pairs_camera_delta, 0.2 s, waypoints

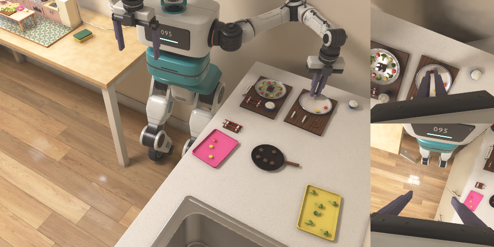R -162 -254 1214, 0 68 73, 92 29 -28, 128. L 527 -125 1411, 0 68 73, 100 3 -4, 13. Base. Camera 991, 0 -68 -73

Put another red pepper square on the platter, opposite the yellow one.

R: position x=+0 y=+0 z=+0 | L: position x=+0 y=+0 z=+0 rotation rx=-0.1 ry=-0.4 rz=-0.3 grip=-2 | base forward=+0 left=+0 turn_left=+0.0
